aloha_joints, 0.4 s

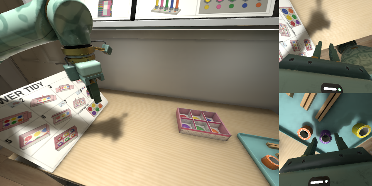R joints 116 92 -102 114 -125 107 26, 415 -474 842, 0 0 -100, -62 -79 0, 58. L joints 136 50 -87 114 -110 132 -14, 440 213 1056, 1 -1 -100, -56 -83 0, 24. Torso joints 186. Base. Camera 225 18 1237, 82 17 -55, 21 -98 0
[2.366, 0.866, -1.513, 1.982, -1.922, 2.305, -0.248, 0.22, 2.024, 1.606, -1.781, 1.990, -2.190, 1.866, 0.459, 0.52, 0.186, 0.000, 0.000, 0.000]

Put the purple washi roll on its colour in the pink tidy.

[2.365, 0.866, -1.514, 1.982, -1.923, 2.305, -0.248, 0.22, 2.015, 1.608, -1.787, 1.995, -2.186, 1.844, 0.474, 0.52, 0.186, 0.000, 0.000, 0.000]
